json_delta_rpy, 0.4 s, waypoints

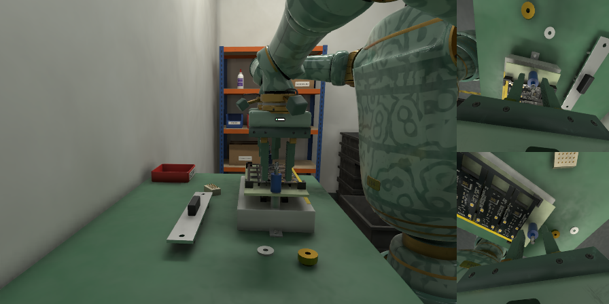R 390 -111 112, -1 -1 -100, 66 -75 0, 34. L 405 113 112, 1 0 -100, 100 -7 1, 34. Base. Camera 499 654 249, 0 -99 -17, -100 0 0

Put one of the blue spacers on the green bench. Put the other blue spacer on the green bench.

{"right": {"position": {"x": -0.1, "y": -0.8, "z": -6.3}, "rotation": {"roll": 0.0, "pitch": 0.1, "yaw": 0.1}, "grip": 0.13}, "left": {"position": {"x": 0.3, "y": -0.8, "z": -6.4}, "rotation": {"roll": 0.0, "pitch": -0.1, "yaw": 0.0}, "grip": 0.13}, "base": {"forward": -0.1, "left": -0.2, "turn_left": 0.0}}
